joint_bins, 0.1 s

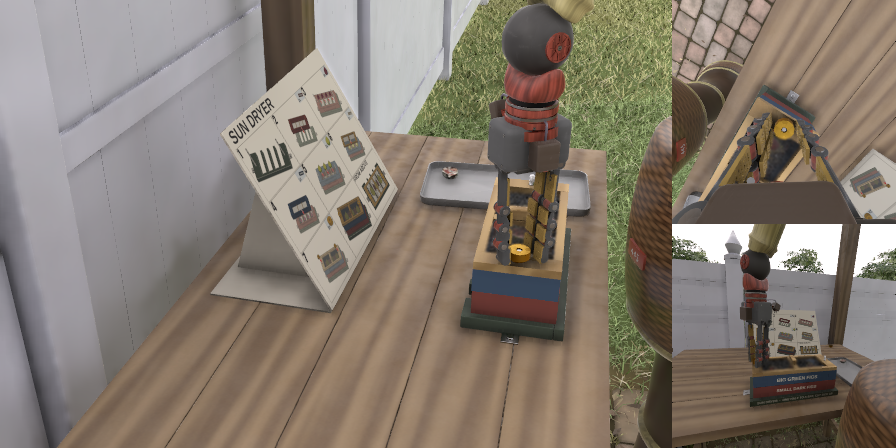R joints -22 5 37 107 1 31 -84, 445 173 128, -1 0 -100, 96 26 -1, 35. Torso joints 288. Camera 737 1114 672, -4 -88 -47, -100 6 -2

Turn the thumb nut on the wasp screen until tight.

128 128 128 128 127 127 87 68 128
